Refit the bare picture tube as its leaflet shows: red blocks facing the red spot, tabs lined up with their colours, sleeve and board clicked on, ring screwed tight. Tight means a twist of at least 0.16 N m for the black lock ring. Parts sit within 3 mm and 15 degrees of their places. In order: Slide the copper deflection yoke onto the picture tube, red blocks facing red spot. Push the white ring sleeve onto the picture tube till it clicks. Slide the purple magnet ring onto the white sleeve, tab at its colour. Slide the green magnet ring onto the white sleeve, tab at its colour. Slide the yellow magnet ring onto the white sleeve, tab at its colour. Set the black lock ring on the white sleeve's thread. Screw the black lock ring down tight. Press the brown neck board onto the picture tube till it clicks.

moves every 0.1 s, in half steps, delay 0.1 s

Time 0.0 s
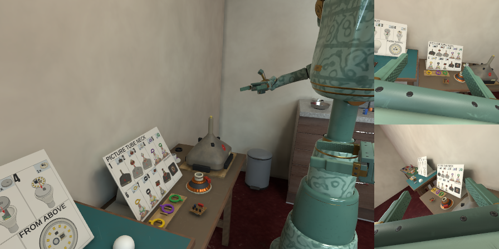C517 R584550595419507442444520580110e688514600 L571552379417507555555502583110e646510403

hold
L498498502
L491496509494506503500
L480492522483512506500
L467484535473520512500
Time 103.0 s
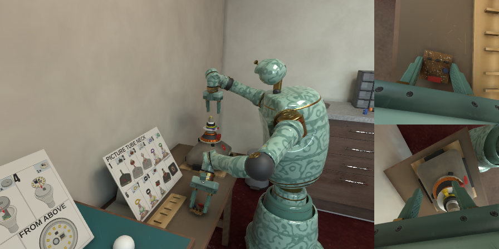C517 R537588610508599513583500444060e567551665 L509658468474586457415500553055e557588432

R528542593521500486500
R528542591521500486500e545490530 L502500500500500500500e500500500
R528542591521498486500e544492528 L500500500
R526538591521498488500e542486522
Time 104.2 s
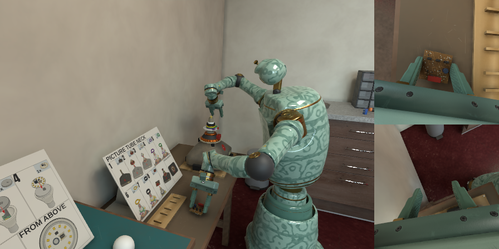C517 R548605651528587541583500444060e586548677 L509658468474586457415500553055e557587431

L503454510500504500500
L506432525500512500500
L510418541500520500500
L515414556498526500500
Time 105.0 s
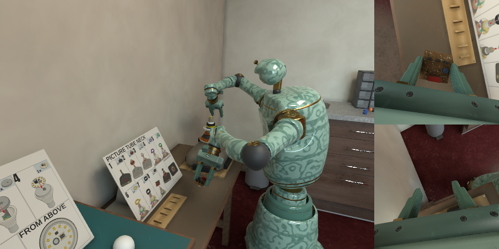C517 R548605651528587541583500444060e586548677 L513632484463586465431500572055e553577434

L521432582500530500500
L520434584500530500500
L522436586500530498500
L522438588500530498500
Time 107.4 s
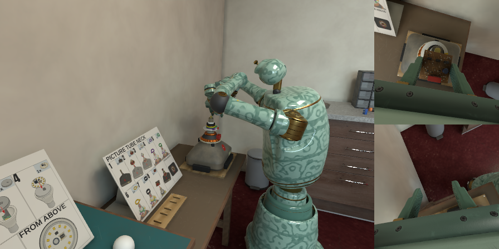C517 R548605651528587541583500444060e586548677 L539583585453587518537500593055e533551512

hold
L484502505500502500500
L469504511
L463506515
L467506513
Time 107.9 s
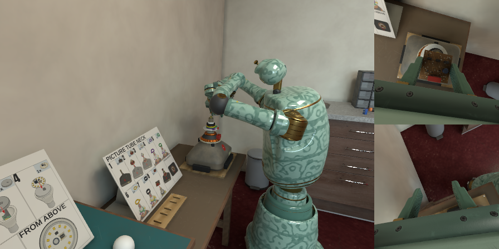C517 R548605651528587541583500444060e586548677 L535583586454587519537500593055e533554512

L479506508
L492508503502500500500
L498512500
L500514500
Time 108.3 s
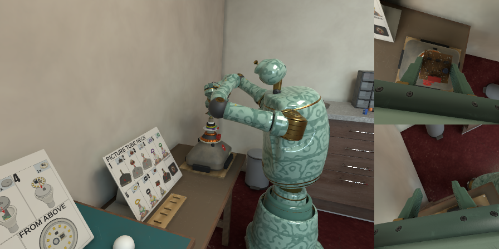C517 R548605651528587541583500444060e586548677 L530585589454587519537500593055e532558513

L500512500
L502512500e498516502
hold
hold
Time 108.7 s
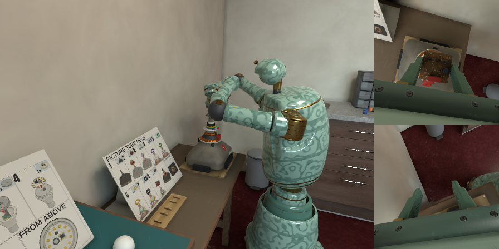C517 R548605651528587541583500444060e586548677 L530588589454587519537499593055e531561513

hold
L500506500
L500512500
L500516500500500500500
L498520500
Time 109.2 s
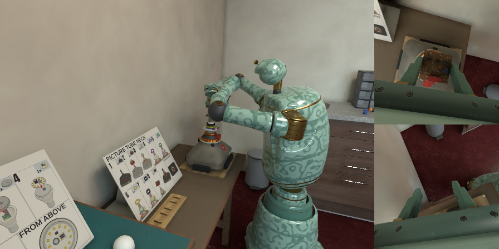C517 R548605651528587541583500444060e586548677 L530588589453586519537499593055e531562513

hold
hold
L498514500
L500508500
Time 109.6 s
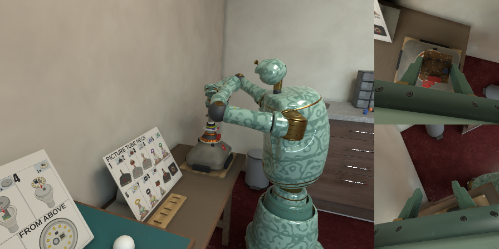C517 R548605651528587541583500444060e586548677 L530588589453586520537499593055e531562513

L500502500
L502496500
hold
hold
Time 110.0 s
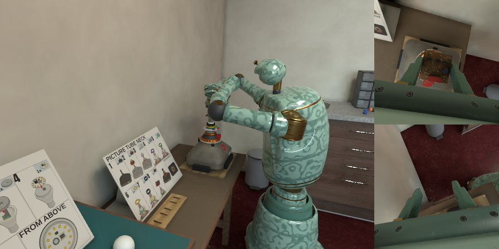C517 R548605651528587541583500444060e586548677 L530588589454587519537499593055e531561513

hold
L502494498
L502492498
L502492498
hold
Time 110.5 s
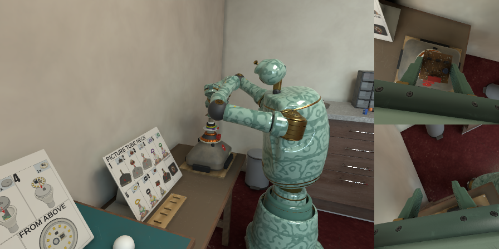C517 R548605651528587541583500444060e586548677 L530587588454587519537499593055e532560513

hold
hold
L500504500
L500510500
L500512500
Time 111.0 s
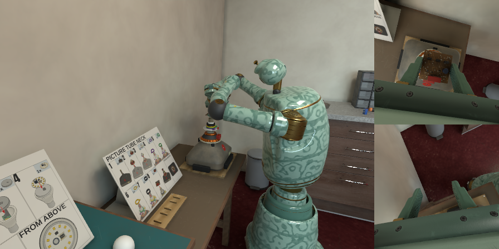C517 R548605651528587541583500444060e586548677 L530587588454587519537499593055e532560513

L500512500
L498514500
L498520502
L498524502
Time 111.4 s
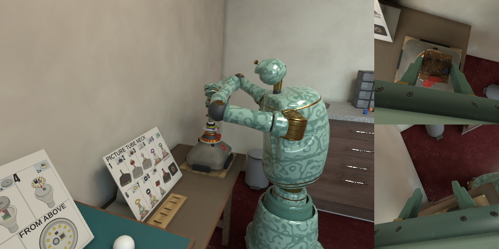C517 R548605651528587541583500444060e586548677 L530588588453586519537500593055e531561513

L496528502
L496530502
L496528502
hold
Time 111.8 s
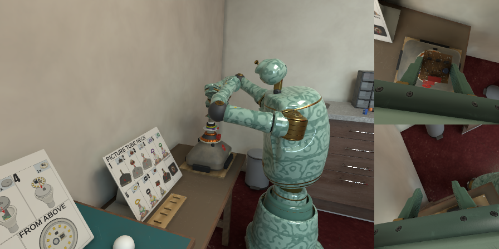C517 R549605651528587541583500444060e586548677 L530589589452586520537499593055e531562513

hold
L498520502
L500512500e500512504
L500504500
L502498500
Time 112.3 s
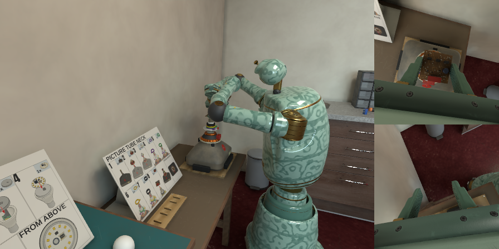C517 R548605651528587541583500444060e586548677 L530589589452586520537500593055e531562513

L502496500
hold
hold
L502496500500500498513
hold
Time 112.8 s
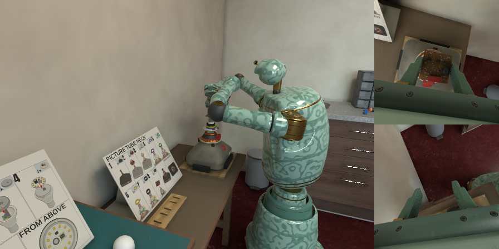C517 R548605651528587541583500444060e586548677 L530589589453586519537500593055e531562513

hold
hold
L500500498
hold
hold
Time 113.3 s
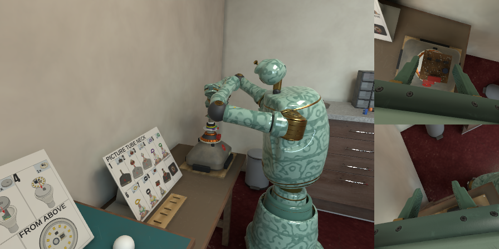C517 R548605651528587541583500444060e586548677 L530588589454586519537499593068e531561513

hold
L512478495
L523456488
L528442476
L523442466
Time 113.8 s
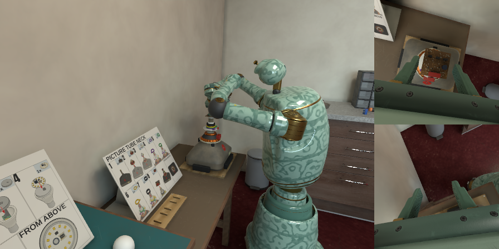C517 R548605651528587541583500444060e586548677 L532584587454586520537499593068e532556512

L510452457
L495466447
L476486436e490502439
L461500426e483528428
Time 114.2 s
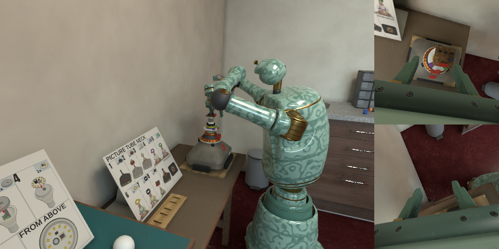C517 R548605651528587541583500444060e586548677 L535573579454586520537499593068e533546504

L449514421
L443524420
L441528422
L441530422
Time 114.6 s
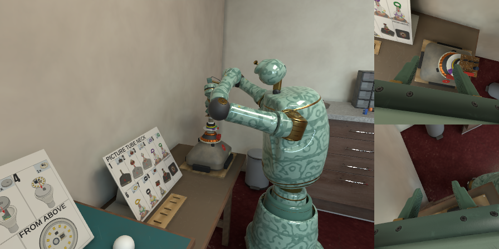C517 R548605651528587541583500444060e586548677 L524576562454586520537499593068e529555487

L443526424e504560436
L448522427498498502500e507556440
L462514438e510540453
L474506455498500500500
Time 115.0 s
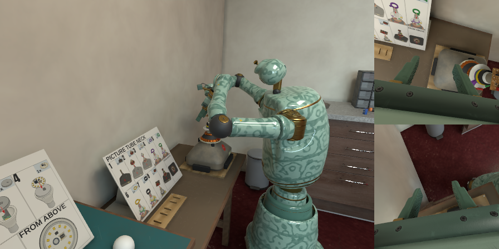C517 R548605651528587541583500444060e586548677 L512582546454586519537499593068e530568472

L488500477
hold
hold
hold
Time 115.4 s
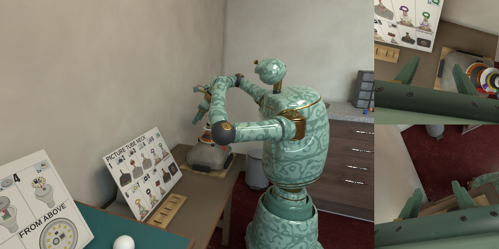C517 R548605651528587541583500444060e586548677 L508582540454587519537500593068e531571467

hold
hold
hold
hold
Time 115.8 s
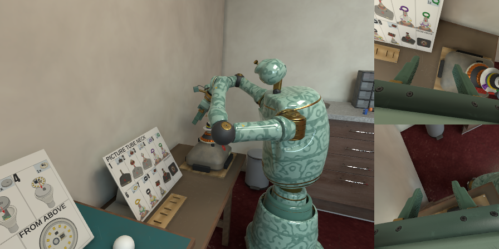C517 R548605651528587541583500444060e586548677 L509582540454587519537500593068e531571467

hold
hold
hold
hold
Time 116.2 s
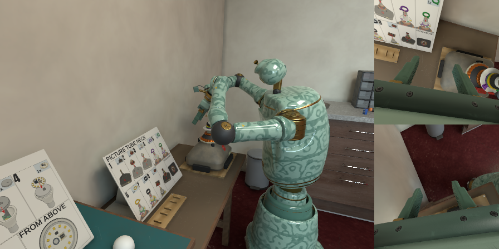C517 R548605651528587541583500444060e586548677 L509582540454587519537500593068e531571467

done
